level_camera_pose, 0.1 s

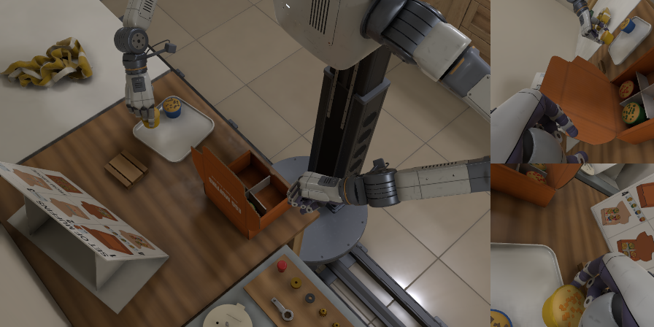R -278 1298 981, -1 100 0, 17 1 -99, 34, tips 14 13 125, 16 80 125, 6 44 69, -10 40 61, -21 40 55. L 118 1163 617, -44 89 -15, 80 31 -52, 10, tips 15 -29 124, 15 -65 125, 6 -44 75, -10 -40 66, -21 -39 60. Base. Camera 2164, 0 85 53, 100 0 0
R431824495499600500517501401034t500500500i500500500m500500500r500500500l500500500 L530791404456589485580531448010t500500500i500500500m500500500r500500500l500500500 B500500500

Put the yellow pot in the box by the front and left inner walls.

R438818490499600500515501401020t500505500i500495500m500500498r500500499l500501499 Li500501500r500499500
